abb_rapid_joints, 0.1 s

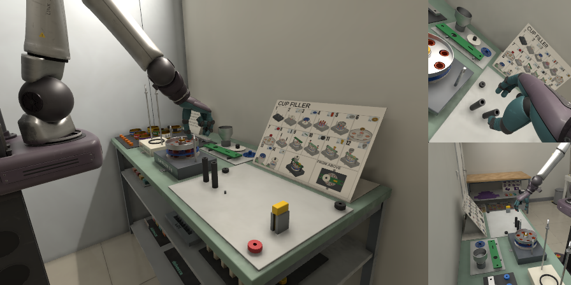R joints 43 15 17 130 -93 -8 75, 439 -128 193, 1 0 -100, 99 -11 1, 49, tips 15 16 124, 24 79 125, 6 80 125, -10 40 66, -21 39 59. Torso joints 687. Base. Camera -37 -737 382, 64 71 -28, 73 -68 -5
MoveAbsJ [42.7,14.8,17.4,129.7,-93.1,-8.4,74.7], vmax, fine, tool0;
g_MoveTo 48.9;
Set_thumb [15.0,15.5,124.2];
Set_index [23.8,79.2,125.4];
Set_middle [5.9,79.5,125.1];
Set_ring [-9.7,40.2,66.3];
Set_little [-21.1,39.2,59.2];
Set_torso [686.7];
Set_base [0.0,0.0,0.0];

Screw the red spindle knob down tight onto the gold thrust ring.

MoveAbsJ [49.3,17.4,11.0,127.9,-95.5,-15.0,69.6], vmax, fine, tool0;
g_MoveTo 51.3;
Set_thumb [15.1,13.7,124.2];
Set_index [23.8,80.8,125.4];
Set_middle [5.9,80.0,125.1];
Set_ring [-9.8,40.3,66.8];
Set_little [-21.7,39.2,59.3];
